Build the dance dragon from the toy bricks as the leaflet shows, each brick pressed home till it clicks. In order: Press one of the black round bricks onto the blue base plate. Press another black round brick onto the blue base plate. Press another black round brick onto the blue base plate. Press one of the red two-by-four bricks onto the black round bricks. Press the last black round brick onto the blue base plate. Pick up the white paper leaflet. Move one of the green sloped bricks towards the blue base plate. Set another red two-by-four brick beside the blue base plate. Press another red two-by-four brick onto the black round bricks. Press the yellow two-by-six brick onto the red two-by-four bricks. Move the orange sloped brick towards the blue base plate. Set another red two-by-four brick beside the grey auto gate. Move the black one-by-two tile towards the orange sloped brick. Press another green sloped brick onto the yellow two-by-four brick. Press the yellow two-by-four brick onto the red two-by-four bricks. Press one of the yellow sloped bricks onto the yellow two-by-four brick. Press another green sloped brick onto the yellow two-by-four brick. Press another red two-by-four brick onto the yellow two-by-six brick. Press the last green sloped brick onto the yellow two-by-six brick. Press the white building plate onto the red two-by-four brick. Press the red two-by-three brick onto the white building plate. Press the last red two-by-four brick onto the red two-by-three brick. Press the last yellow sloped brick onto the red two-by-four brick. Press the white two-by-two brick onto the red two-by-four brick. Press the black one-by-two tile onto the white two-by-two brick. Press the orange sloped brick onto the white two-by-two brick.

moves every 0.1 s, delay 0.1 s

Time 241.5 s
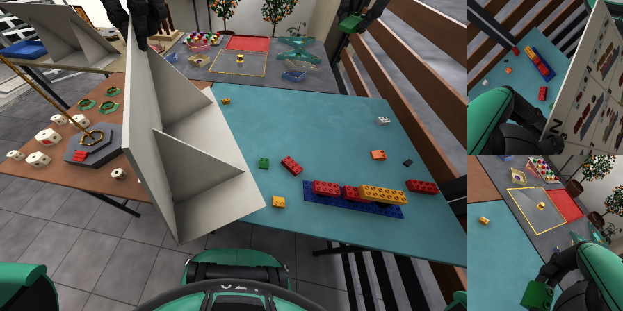C555 R554518343500600502472499596026t515525624i524566625m507566625r490543556l478542551e610514266 L466516313482598505406482529000t525459624i523446627m505457620r490457556l478458551e397512285 E503544

hold
hold
hold
L498499499 B500500498
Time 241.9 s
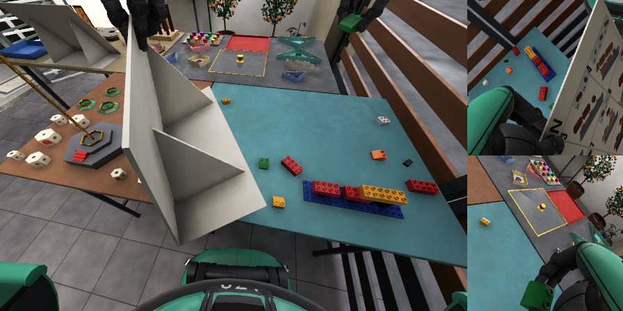C555 R554518343499600502472498596026t515525624i524566625m507566625r490543556l478542551e610515266 L466516313482598505406482529000t525459624i523446627m505457620r490457556l478458551e397512285 E503544

L494499498500499500500 B500500494
R500500499 L491499497500497500500 B499499489
L489498497500496500500 B499499485
L487498496500496500500 B499499482
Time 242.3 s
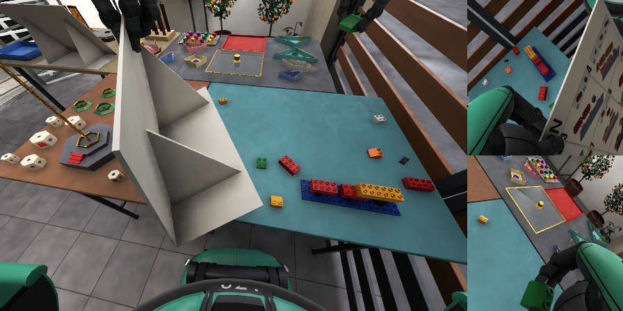C555 R554518343499600502472498596026t515525624i524566625m507566625r490543556l478542551e611515266 L463516313482598505405482526000t525459624i523446627m505457620r490457556l478458551e394513283 E503544

L487498495500497500500 B500499482
L488499497500497500500 B499499484
Rt504528490m498486494 L492499498 B500500488
L496499498
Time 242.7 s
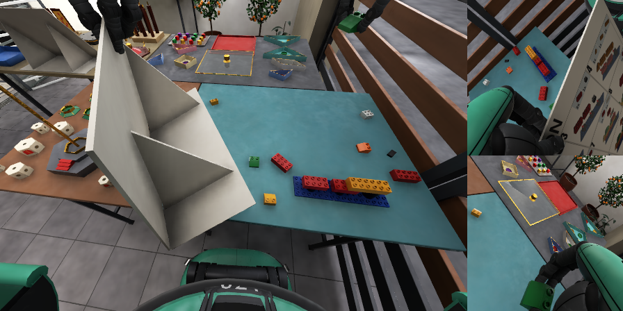C555 R554518343499600502472498596026t516525624i524566625m506566625r490543556l478542551e610515266 L458516312482598504404482522000t525459624i523446627m505457620r490457556l478458551e390514280 E503544

L498498498 B500500498
L498499500 B499499498
Rm500487495 L497499498500499500500 B500499496
L497499498500498500500 B500500495
